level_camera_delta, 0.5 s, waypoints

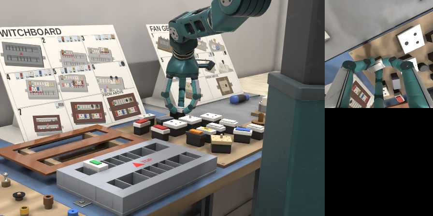R 65 300 1251, 0 100 0, -8 0 -100, 22, tips 0 -20 152, 16 9 151, -17 10 152. Base. Camera 340, 1 23 97, 100 -4 0

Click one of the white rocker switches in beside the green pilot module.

R499468498500500500485t500511495i486492493m515491492 B500500500
